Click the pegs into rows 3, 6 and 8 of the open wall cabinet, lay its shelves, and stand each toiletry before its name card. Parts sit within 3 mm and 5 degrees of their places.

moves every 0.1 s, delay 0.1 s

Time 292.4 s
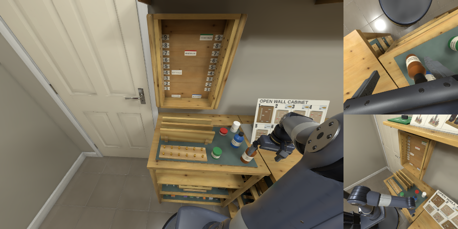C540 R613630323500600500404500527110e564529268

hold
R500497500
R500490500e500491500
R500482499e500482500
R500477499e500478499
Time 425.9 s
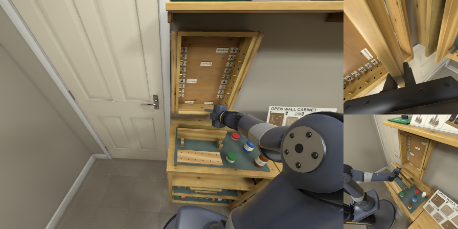C540 R550600379462536585497592460016e552527265

R501479512524500499500
R503479522524500498500
R503481530522500498500
R502488530515500499500
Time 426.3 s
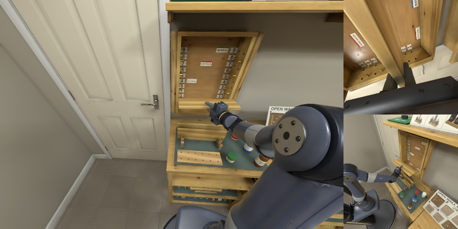C540 R551592388463506593500600494016e555530276

R502494525507500500500
R501496515
R501498507
R500498502
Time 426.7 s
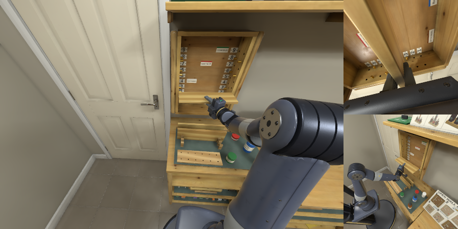C540 R551590396463500593500600500016e556533282

hold
hold
R501499499
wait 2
R501498501
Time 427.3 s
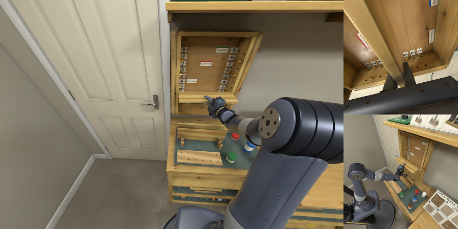C540 R551590396463500593500600500016e556533282

R502497504501501501500
R503497508
R502498511
R501499515
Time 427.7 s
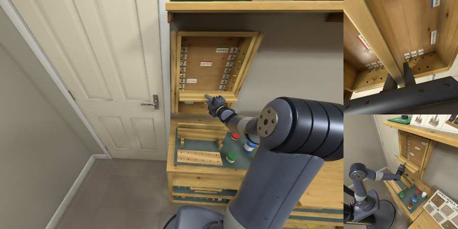C540 R552590400464499593499600500016e557534285

R501499520
R502499527
R502499532
R502499534
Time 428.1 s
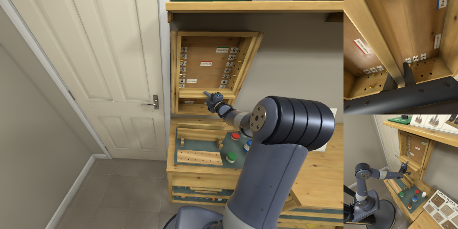C540 R553590412463499593499600500016e558538292

R503499534
R503499529
R502500523
R501502513
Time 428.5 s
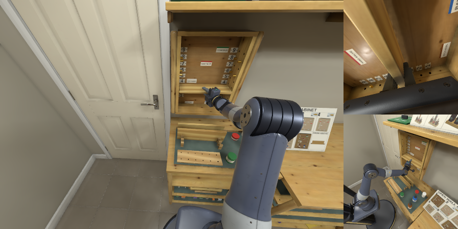C540 R554590425463500593499600500016e559545301

R501505504
hold
hold
R500501499500500500520
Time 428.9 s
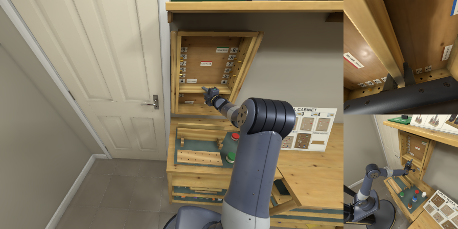C540 R554592427463499593499600500016e559546303

hold
hold
hold
R500499497
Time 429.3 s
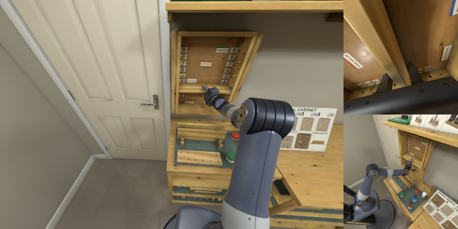C540 R554592427463499593499600500036e559546303

R500499490
R500498481
R499497468
R498498458499500500500
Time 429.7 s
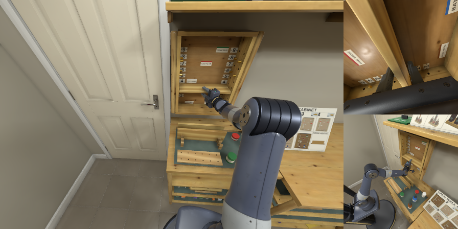C540 R553592419464499593499600500036e559542298

R497501449497500500500
R497506445493500500500
R497515451484499501500
R497522466476499502500
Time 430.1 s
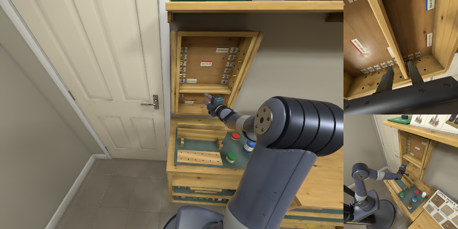C540 R552595398463511592498599488036e556533283

R498523480474500501500
R500521489476500501500
R500519493478500501500
R500517494480500501500
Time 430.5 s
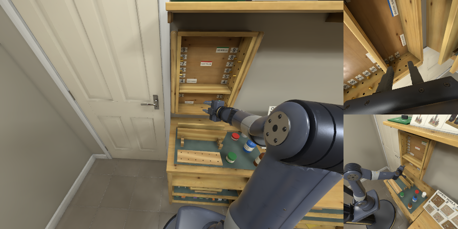C540 R551605392462542583496588454036e555531277

R500516493480500501500
R499517493478499501500
R499520492475499501500
R499523491473500501500
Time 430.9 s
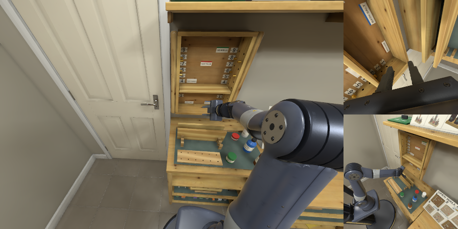C540 R550613389461566564496568427036e555532280

R499524489471501502500
R500524488469501502500
R500524487469500501500
R499525488470500501500
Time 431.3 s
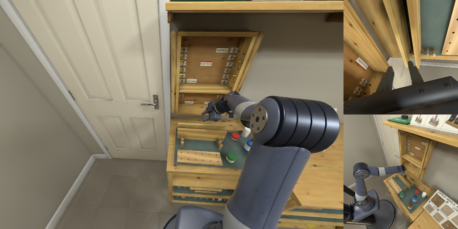C540 R550623384459587529495529405036e557538292

R499530490475500501500
R499533492481500501500
R499527494489500501500
R500515497
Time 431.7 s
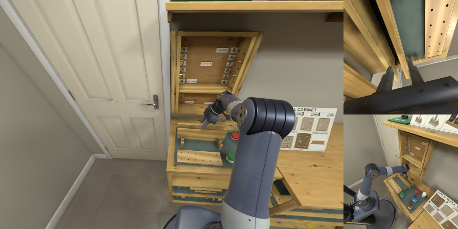C540 R550636381458591503494500400036e558547304

R500506498
hold
hold
hold
R501504499500500500494
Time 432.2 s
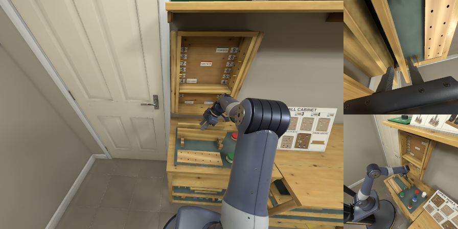C540 R550638381458591503494500400036e558547305

R501511499
R501521499
R501528500500501500500
R502530500
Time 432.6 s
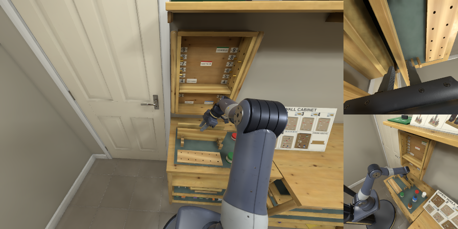C540 R550645381458591502494500400030e559550308

R502529499
R501521499
R501512499500501500470
R501505499
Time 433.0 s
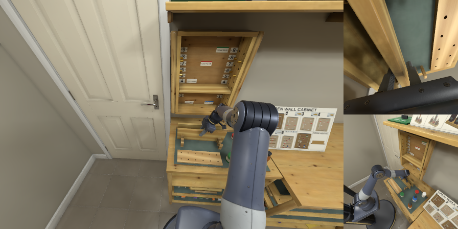C540 R550656381458591503493500400030e560554312

hold
R500499499
hold
hold
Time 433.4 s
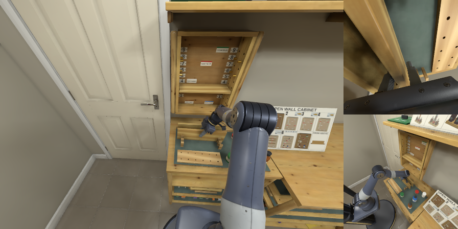C540 R550657381458591503493500400028e560554312

hold
hold
R500498499
R500491499
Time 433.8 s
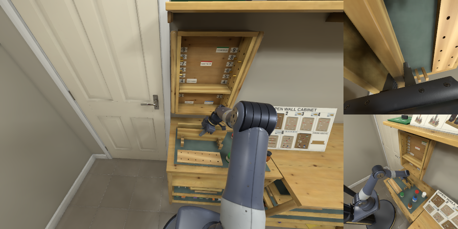C540 R550657381458591503492499400016e560554312

R500480499
R500466499
R501454499501500500500
R501449499503500500500
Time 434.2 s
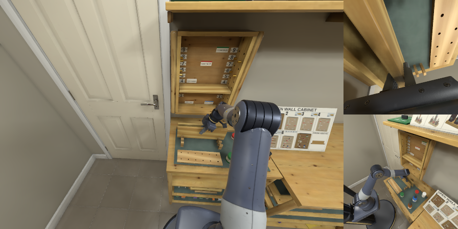C540 R550646381458591503492500400016e559549307

R501447499506500500500
R501446500513500500500
R501445500519499499500
R501449500523499498500
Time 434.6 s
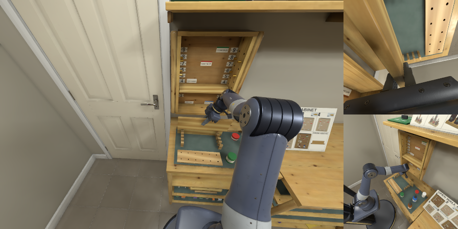C540 R551623381459590516493514401016e557538292

R501456501525500498500
R501461500525500499500
R501461500526499499500
R501461500526499498500
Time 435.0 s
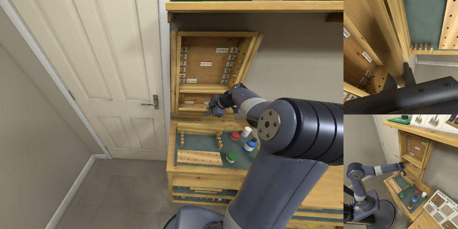C540 R551605382460578548494550413016e554530275

R500462500526500498500
R500462499526500499500
R501462498525500499500
R501461498525499498500
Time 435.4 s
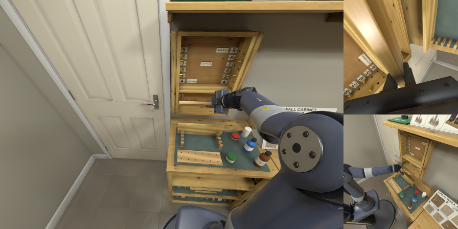C540 R551588382462555574496579439016e550526261

R500460498526499498500
R500460500526500498500
R501461504526500499500
R502463515524499499500
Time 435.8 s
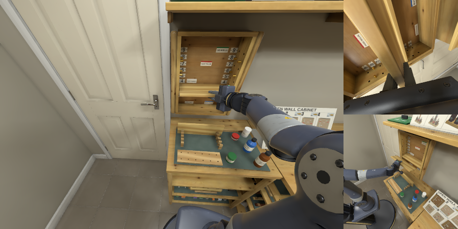C540 R551571383463524590498596474016e549525256

R503467525521500499500
R502479527514500499500
R502491522
R501496514502500500500
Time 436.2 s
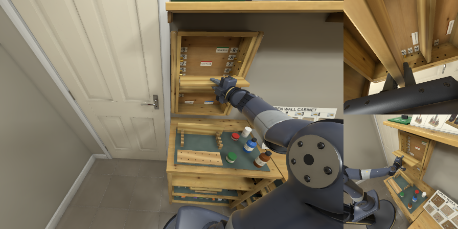C540 R552560393463501593500600499016e551527265

R500498507
hold
R501499500501500500500
hold
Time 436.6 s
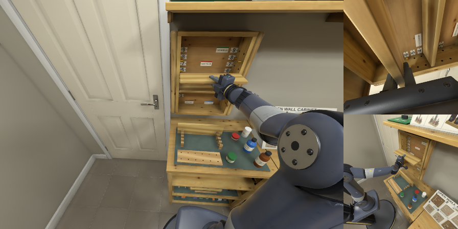C540 R552560396463500593500600500016e552527267

hold
R501499502500500501500
R501499506
R501499509501500501500
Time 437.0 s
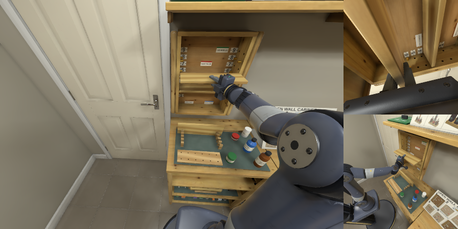C540 R552560397463500593499600500016e552528268

R501499511
R501498516
R501499521
R502499527
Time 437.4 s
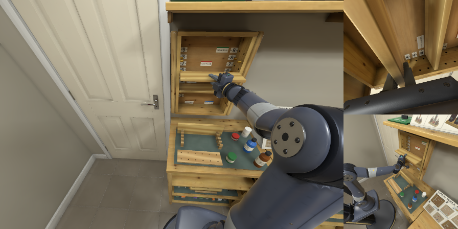C540 R552560404463499593499600500016e554530275

R502499532
R503499534
R503499533
R503499529
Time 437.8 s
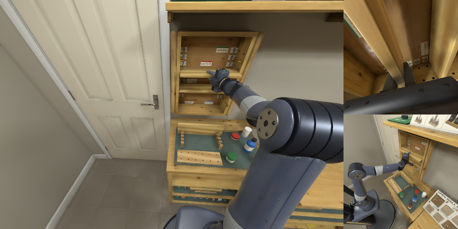C540 R553560418462499593499600500016e556535287

R502500524
R501503513
R500504504
R500502499
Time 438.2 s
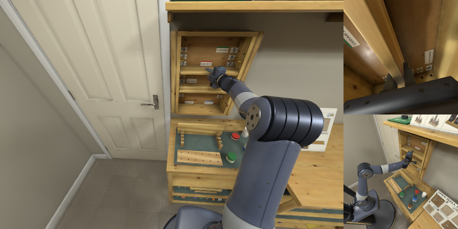C540 R554562427463499593499600500016e557539293

hold
hold
R500499499
hold
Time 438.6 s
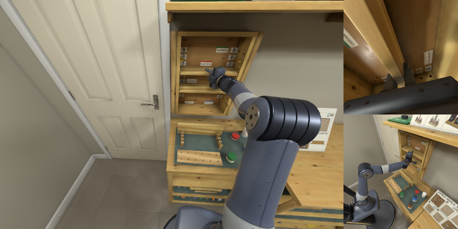C540 R554562427463499593499600500016e557539293

hold
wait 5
R500499499500500500520
hold
hold
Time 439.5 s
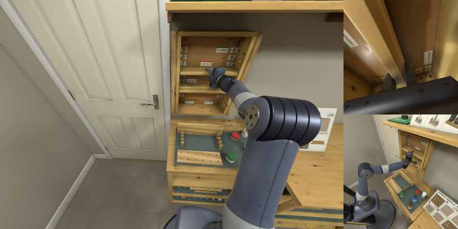C540 R554562427463500593499600500030e557539293

hold
R501499496
R500500488
R499499478
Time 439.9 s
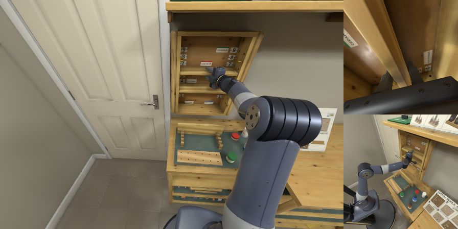C540 R554562425463499593499600500036e557538292

R498498466
R498500455499500500500
R498506446495500500500
R498516445490500501500
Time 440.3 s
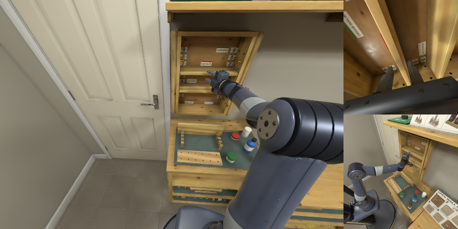C540 R553563407463502593499600497036e554530276

R498529461482499501500
R498540479475499501500
R499542492473500501500
R500541498473500501500
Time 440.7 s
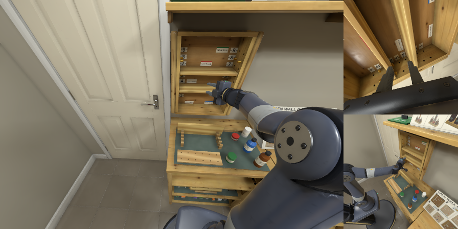C540 R551578396462531587497594466036e552528269

R500542501472500501500
R500545501470500501500
R500546499469500502500
R501547498468500502500
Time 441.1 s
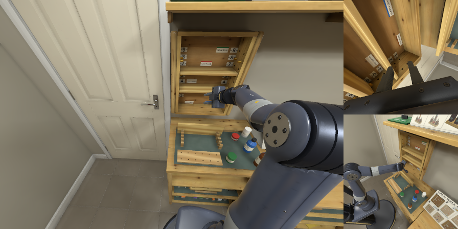C540 R551597396460564566496570429036e555532280

R501547498468500501500
R500547498467500501500
R499546497467500501500
R499546497470500501500
